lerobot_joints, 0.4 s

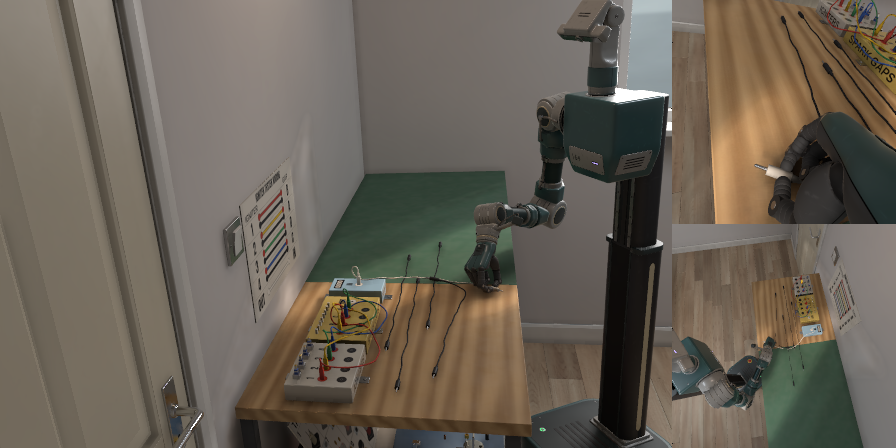R joints -8 14 -19 120 27 -69 8, 384 0 4, -14 32 -94, 92 39 0, 0, tips 18 35 106, 19 55 108, 6 43 65, -10 41 58, -22 41 53. Torso joints 796. Base. Camera 1286 1449 851, -29 -89 -34, -94 33 -8
{"j1.pos": -7.6, "j2.pos": 13.9, "j3.pos": -19.2, "j4.pos": 119.7, "j5.pos": 27.2, "j6.pos": -69.4, "j7.pos": 7.7, "grip.pos": 0, "thumb_x.pos": 17.5, "thumb_y.pos": 34.9, "thumb_z.pos": 105.7, "index_x.pos": 18.9, "index_y.pos": 55.4, "index_z.pos": 107.5, "middle_x.pos": 6.4, "middle_y.pos": 43.3, "middle_z.pos": 65.1, "ring_x.pos": -9.7, "ring_y.pos": 40.9, "ring_z.pos": 58.4, "little_x.pos": -21.5, "little_y.pos": 40.9, "little_z.pos": 52.6, "t1.pos": 796.3, "forward.pos": 0.0, "left.pos": 0.0, "turn_left.pos": 0.0}

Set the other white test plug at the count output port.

{"j1.pos": -0.4, "j2.pos": 14.5, "j3.pos": -21.2, "j4.pos": 124.0, "j5.pos": 25.4, "j6.pos": -78.8, "j7.pos": 8.9, "grip.pos": 0, "thumb_x.pos": 17.9, "thumb_y.pos": 36.9, "thumb_z.pos": 104.6, "index_x.pos": 18.9, "index_y.pos": 52.6, "index_z.pos": 106.4, "middle_x.pos": 6.3, "middle_y.pos": 44.3, "middle_z.pos": 64.0, "ring_x.pos": -9.8, "ring_y.pos": 41.2, "ring_z.pos": 57.6, "little_x.pos": -21.3, "little_y.pos": 41.1, "little_z.pos": 51.8, "t1.pos": 796.4, "forward.pos": 0.0, "left.pos": -0.1, "turn_left.pos": 0.0}
